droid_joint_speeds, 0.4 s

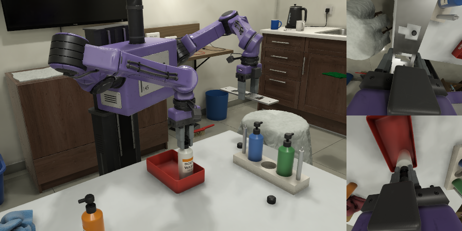R joints 134 51 46 129 84 82 64, 388 -186 141, 0 0 -100, 39 92 0, 22. L joints 130 50 58 115 -37 -97 66, 444 189 210, -1 0 -100, -34 -94 0, 58. Torso joints 624. Base. Camera 895 -959 594, -54 76 -36, 82 57 -3

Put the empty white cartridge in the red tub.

[0.01, 0.00, 0.01, 0.00, 0.01, 0.01, -0.01, 1.00, 0.00, 0.00, 0.00, 0.00, 0.00, 0.00, 0.00, 0.49, 0.000, 0.000, 0.000, 0.000]
